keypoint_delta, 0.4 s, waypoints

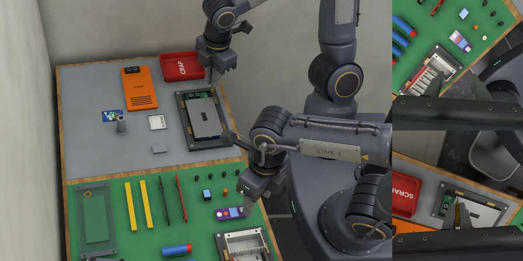R 87 978 1055, 0 100 0, 61 0 -80, 7. L 169 948 658, 0 100 0, 64 0 77, 54. Base. Camera 1069, 3 74 67, 100 -4 0

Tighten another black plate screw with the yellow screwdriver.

R499498502497500484507500516 L500500500 B500500500
